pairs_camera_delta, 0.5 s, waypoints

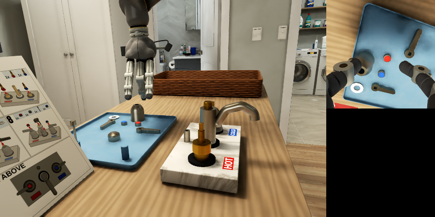R -61 -61 775, 8 96 27, -7 27 -96, 61, tips 0 -43 176, 30 123 159, 0 41 178, -30 125 157. Base. Camera 1117, -5 -96 -28

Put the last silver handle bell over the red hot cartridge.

position x=-36 y=+15 z=+51 rotation rx=+0.7 ry=-1.2 rz=+1.4 grip=+1 thumb thumb_x=+0 thumb_y=+0 thumb_z=+0 index index_x=+0 index_y=+3 index_z=-3 middle middle_x=+0 middle_y=+0 middle_z=+0 ring ring_x=+0 ring_y=+0 ring_z=+0 | base forward=+0 left=+0 turn_left=+0.0
